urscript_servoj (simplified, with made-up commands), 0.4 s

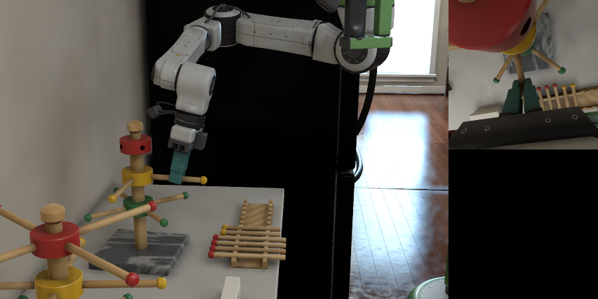R joints 43 98 -103 106 -99 69 91, 804 63 204, 24 0 -97, -42 -90 -10, 11. Torso joints 452. Base. Camera 1017 1441 671, -22 -93 -28, -97 23 -1
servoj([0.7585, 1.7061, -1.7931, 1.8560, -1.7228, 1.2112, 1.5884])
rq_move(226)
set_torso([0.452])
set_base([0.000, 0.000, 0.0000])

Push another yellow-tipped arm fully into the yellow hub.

servoj([0.5846, 1.7578, -1.8664, 1.7146, -1.6537, 1.4034, 1.5659])
rq_move(255)
